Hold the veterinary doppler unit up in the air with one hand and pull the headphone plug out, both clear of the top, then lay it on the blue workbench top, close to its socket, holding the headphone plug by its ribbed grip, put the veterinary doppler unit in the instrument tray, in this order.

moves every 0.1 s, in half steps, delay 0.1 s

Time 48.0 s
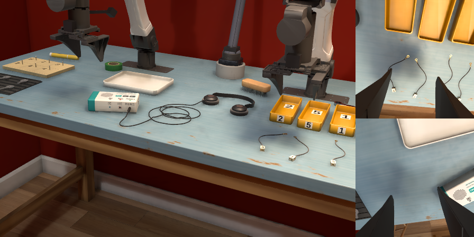C523 R440582552502600503590500457075 L574584489500600502591501458075

hold
R502500498500504500500 L496500502498502500500
R503502492500508500500 L490498507494506500493
R507506485500518500500 L481498515490514501500
R512512475500528500500 L468498526484522501493
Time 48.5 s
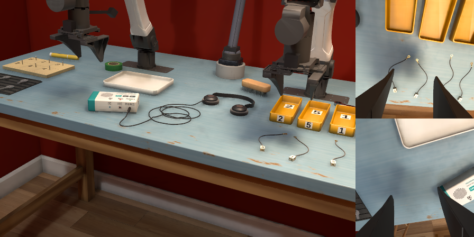C523 R440582551502600503589499454075 L573584490500600500589500455068

R520516470502534500500 L458496531478528502500
R522518464500536502500 L456496531474532502494
R523518462500538502500 L456494531474532500500
R523516462500540500500 L456496533474532500494
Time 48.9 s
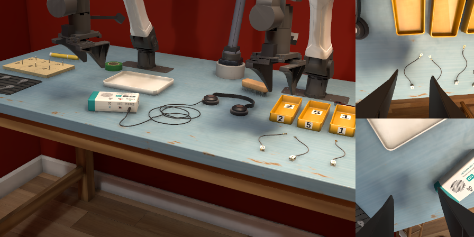C523 R444585546502600503576501435075 L564584496497599486579493439055

R522516464500540500500 L456496531474532500500
R519518463500540500500 L454496531474532500494
R521518462500538500500 L454494531474532502500
R521518462500538500500 L454494533474532502494
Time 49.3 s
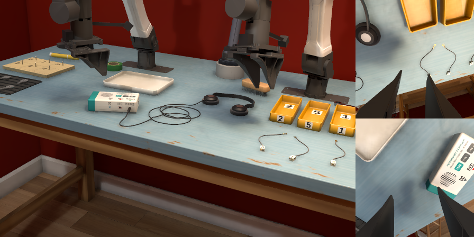C523 R448588539503600503555501417075 L555583502492595470564482426043

R524516464500540502500 L456496533476532500500
R521518462500540502500 L454496533476532500494
R521518462500540500500 L454496533474532502500
R521518462500540500500 L454494533474532502494
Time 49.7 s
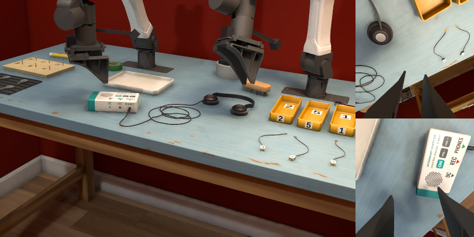C523 R452591533503600503531502405075 L546583509484589458547470417031

R524516464500538500500 L456494531474532502500
R522516464500536500500 L456494529476530500500
R518516469498530500500 L464496527480526499500
R512512477498522500500 L473496518486518501500
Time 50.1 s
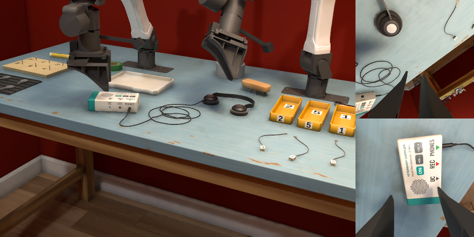C523 R456594527503600503506503400075 L537582515473582449529456415025

R509508485500514500500 L487498511490510501500
L494498504
hold
hold
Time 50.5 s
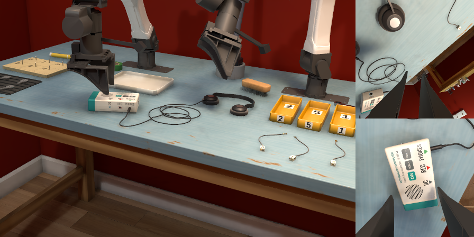C523 R458595524503600502498502400075 L534582517470579447524452416025

R504504498
R504508498
R504516498
R506524498
R506532498
R504536500
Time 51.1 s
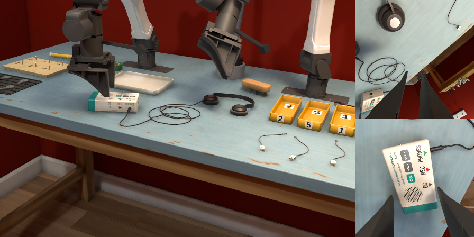C523 R458597524503600502498502400075 L534582517470579447524452416025

R502540500
R504540500
R506534500
R504526500
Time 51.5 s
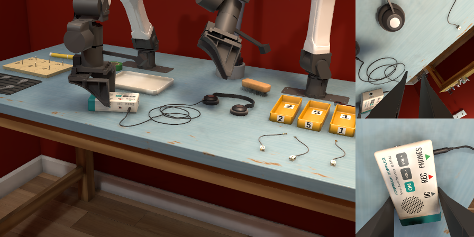C523 R458604524503600502498502400075 L534582517470579447524452416025

R504518500
hold
hold
R502506500
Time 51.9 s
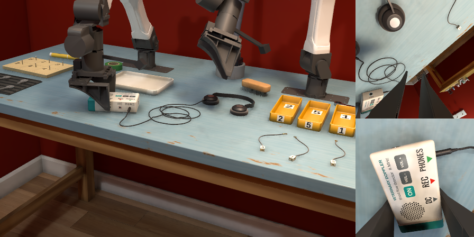C523 R458606524503600502497502400075 L534582517470579447524452416025

hold
R506506498500498498460
R504506498500498498460
R506506500502500500460
R506506500502500500490
R502504500502500498490 L498496500498502502500
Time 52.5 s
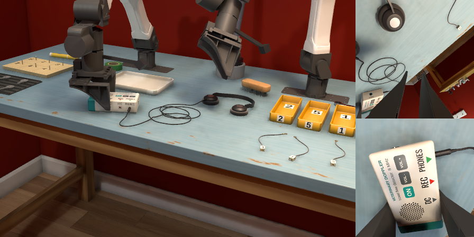C523 R458606524503600502498502400069 L534582517470579447524452416025

R502496500502500498490 L492496507496506502500
R504486500500498500500 L485498513492510503500
R502470500500496500500 L472498522486518501500
R500456500498492498500 L462496527482524501500
